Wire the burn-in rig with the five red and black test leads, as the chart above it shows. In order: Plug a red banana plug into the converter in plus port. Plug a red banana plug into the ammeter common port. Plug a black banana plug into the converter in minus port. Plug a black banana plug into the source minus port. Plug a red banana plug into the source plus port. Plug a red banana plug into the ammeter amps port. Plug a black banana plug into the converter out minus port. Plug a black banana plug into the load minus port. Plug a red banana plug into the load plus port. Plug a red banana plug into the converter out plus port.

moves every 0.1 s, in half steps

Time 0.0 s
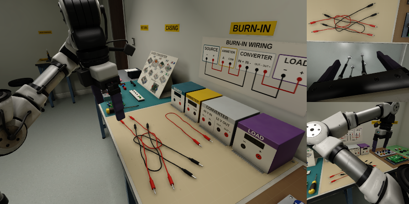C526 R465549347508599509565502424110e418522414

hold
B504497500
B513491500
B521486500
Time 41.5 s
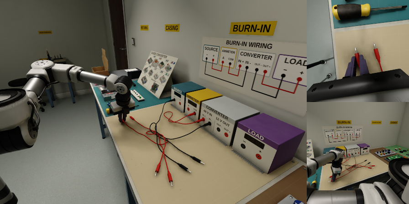C526 R452610433482594528585501553011e374542426

R562444523500558500500
R584462529501570498500
R593478534503572499500
R598490536503572499500
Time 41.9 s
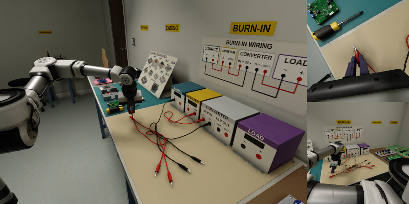C526 R466602438495594533599501512011e380540427

R601496535501572498500
R601498535501572498500
R601498535501572498500
R601496535501572498500
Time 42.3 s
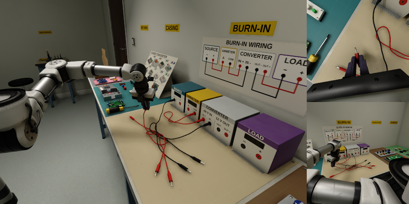C526 R486601445511594531593501464011e390544429

R601498534501572498500
R601500534502572496500
R600502533502570496500
R593510534503562499500
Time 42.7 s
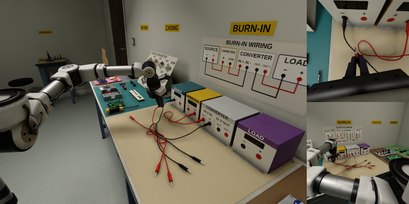C526 R506601452525594521565500424011e402550430

R583518531503550499500
R562520523501530498500
R539514517501514498500
R518506509
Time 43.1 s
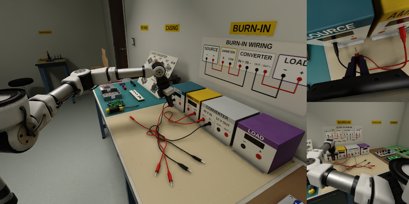C526 R519604457530594515544500410011e413554429

R507502503
hold
hold
R500500500
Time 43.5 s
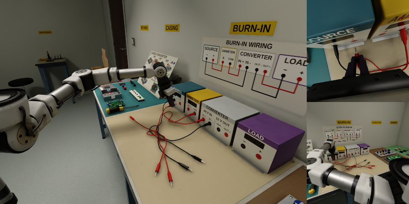C526 R520604457530594515544500410011e414555429

hold
hold
hold
hold
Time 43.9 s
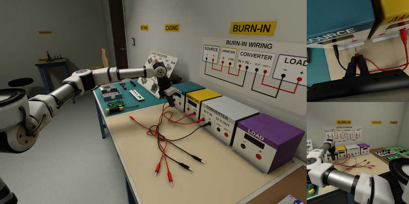C526 R520604457530594515544500410011e414555429

hold
R509500504
R517502506
R522502506
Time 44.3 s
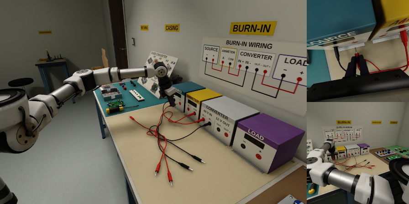C526 R522604458530594515544500410011e416555429

R519500507
R518498509
R520500510
R523502511
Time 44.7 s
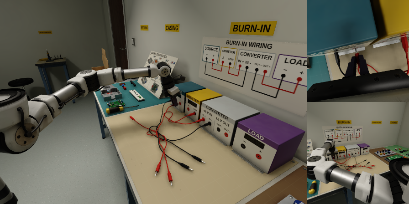C526 R526604460530594515544500410011e421555427

R525500512
R523500511
R522500510
hold
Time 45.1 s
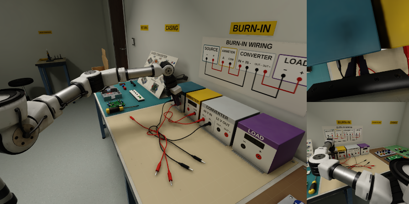C526 R529604461529595514544500410011e426555426

hold
hold
R507500503
R502500501
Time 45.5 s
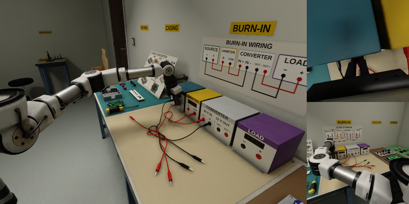C526 R529604461529595514544500410011e426555426

R498500499
R498500499
hold
hold
R500500500500500500515
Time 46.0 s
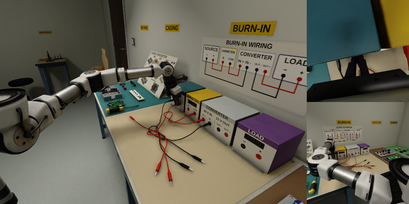C526 R529604461530594515544500410011e425555426

R502500501
hold
hold
hold
R498496499500498500500
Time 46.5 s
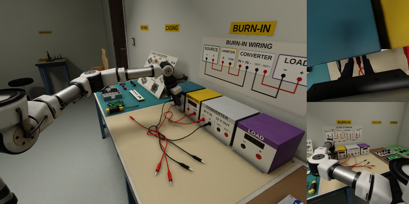C526 R529604461530594515544500410026e425555426

R487484494500490500500
R470470488500478500500
R445464480500460500500
R425466470497442501500
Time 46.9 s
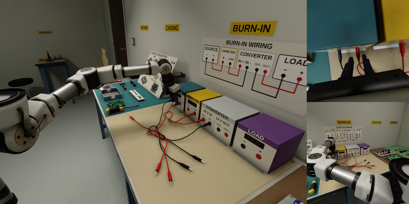C526 R523599459527594519557500418026e419551427

R413480464497432501500
R412492462497430501500
R413502464500428500500e447476503
R414504463499428502500
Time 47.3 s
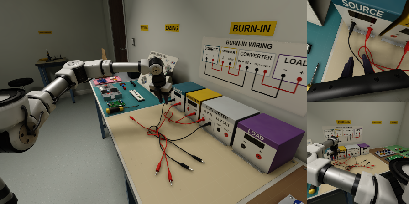C526 R506597452516594530588500453026e407544429

R412506462499428502500
R412506462497428501500
R412506462499428502500
R413506460499428502500
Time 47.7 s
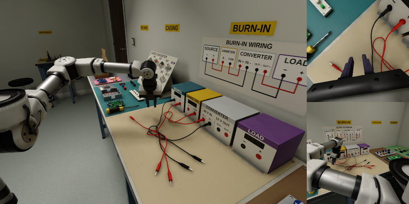C526 R489598444500594534600500501026e399540428

R413506460499428502500
R414510463497428501500
R424518470497434501500
R437528478499444502500
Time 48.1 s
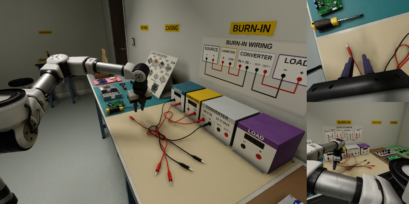C526 R472600437485594530588500547026e392538428

R460532492499464502500
R482530500499484502500
R496520505
hold
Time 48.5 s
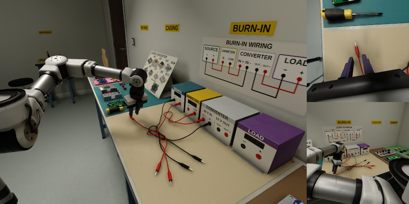C526 R467605436479594527580500561026e390539428

hold
hold
R495510506500498500500
R489522514
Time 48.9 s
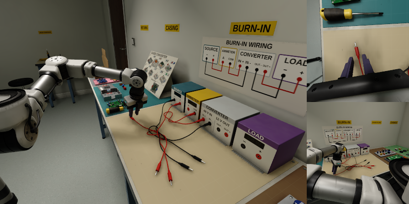C526 R466607437479594527579500561026e390540428

R486534520
R486536520
R489530514
R493522510
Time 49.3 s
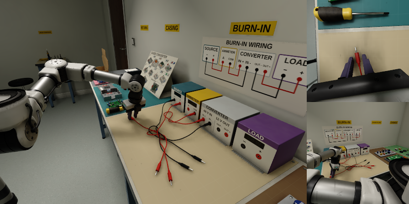C526 R464613440479594527579500561026e387543429

hold
hold
hold
R500504500500500500474
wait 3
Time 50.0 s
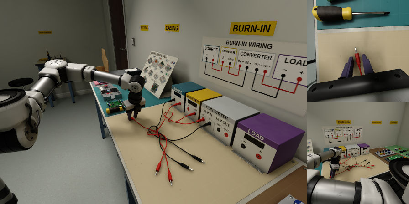C526 R463613440478594527579501561020e387543429

hold
R499504502
hold
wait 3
R504480500500510500500
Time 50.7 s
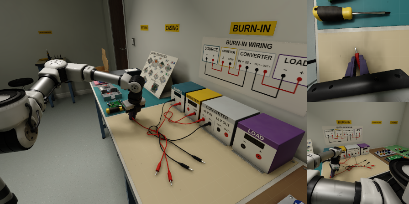C526 R463613440479594527579501561011e387543429

R513458500500524500500
R534442499500544500500
R556444498500560500500
R577460497500568500500
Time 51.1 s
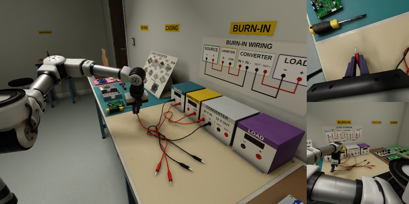C526 R471603440488594532595501532011e388539428

R587478495501572498500
R591492495501572498500
R592496494501572498500
R593496492501572498500
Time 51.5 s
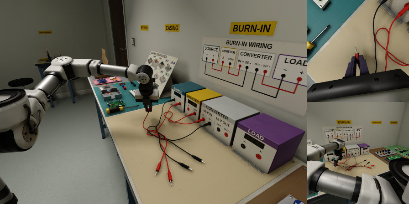C526 R489601439505594533599501483011e396540428

R594496490501572498500
R594496490501572498500
R594498490501572498500
R593498492501572498500
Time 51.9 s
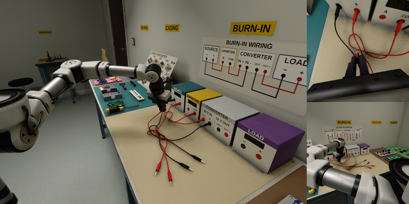C526 R508601437521594527578500438011e405544429

R592502494501570498500
R589510501501562498500
R579518507501552498500
R559518511501534498500
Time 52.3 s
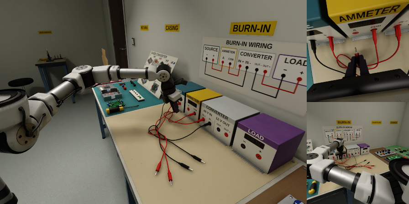C526 R525603438530594516548500412011e416550428

R539512512501516498500
R518504509
R506502505
R502500501
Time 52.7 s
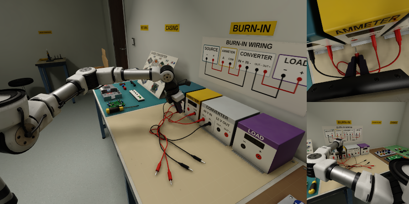C526 R529604440531594515544500410011e420552427

hold
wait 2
R510500503
R520502505
R523502507
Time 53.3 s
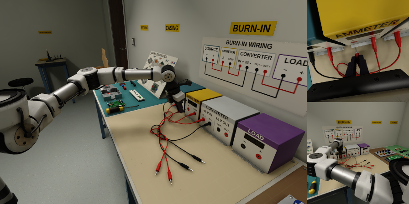C526 R531604440531594515544500410011e423552427

R520502510
R520500510
R520500510
R523500511
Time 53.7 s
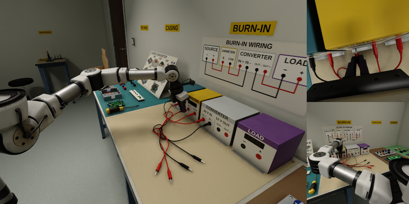C526 R534604442530594515545500410011e427553425

R527500513
R525500512
R523500511
hold
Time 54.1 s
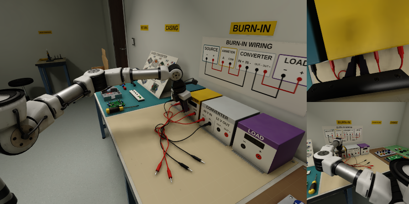C526 R537604443529595514544500410011e431553423

hold
hold
hold
hold
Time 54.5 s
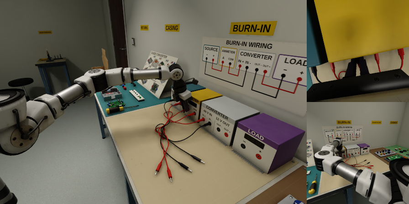C526 R537604443528595514544500410011e432553423

hold
R507500503
R500500500
R498500499
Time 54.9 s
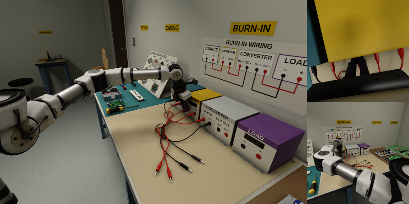C526 R537604443529595514544500410011e431553424

R497500496
hold
hold
R500500500500502500515
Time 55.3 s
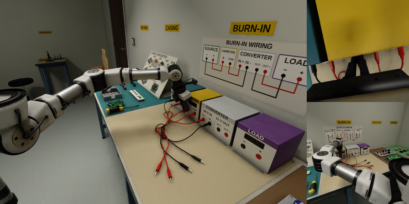C526 R538604443530594515545500410011e430553424

hold
R502500501
R500500500500500500500
hold
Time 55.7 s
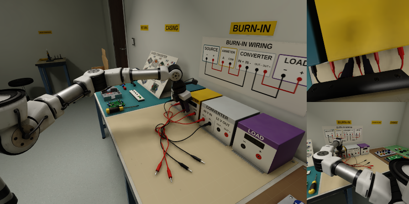C526 R538604443530594515544500410026e430553424

R497496496
R488482488500508500500
R479466470500518500500
R472462438500534500500
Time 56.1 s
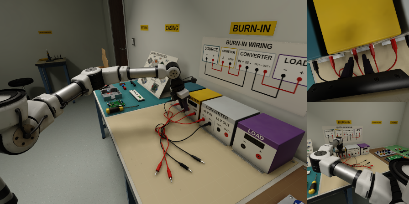C526 R535600439531594512537500407026e428552425

R476468404500546500500
R481482384500554500500
R487494376500558500500
R490504373498558499500e498520504
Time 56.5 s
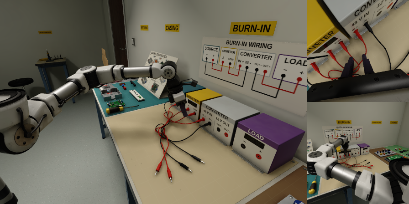C526 R531597416534594500500500400026e422550426

R490506373498558499500e504522502
R490508375498556499500e514520498
R490506375500556500500e523514493
R490508373500556500500
